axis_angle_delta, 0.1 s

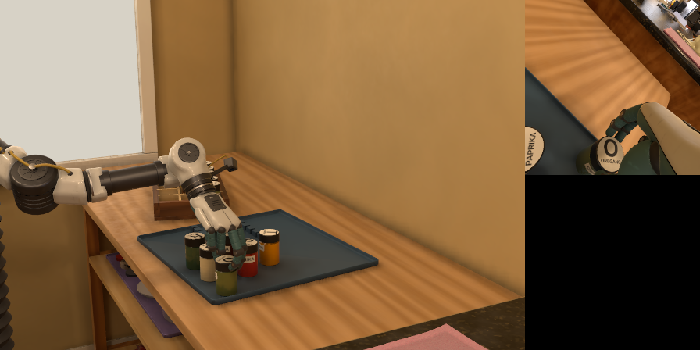R 382 -766 78, 0 0 -100, 0 -100 0, 44, tips 15 19 124, 24 78 126, 6 78 125, -10 40 65, -21 39 59. Base. Camera -465 -1883 637, 62 74 -26, 76 -65 -1

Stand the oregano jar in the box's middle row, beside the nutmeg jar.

position: 0.0 0.0 -0.3; rotation: -0.53 -0.84 -0.13 0.1; gripper: 4.0; thumb: 0.0 0.1 0.0; index: 0.0 -0.3 0.0; middle: 0.0 -0.2 0.1; ring: 0.0 0.0 0.1; little: 0.0 0.0 0.1
base: 0.0 0.0 0.0
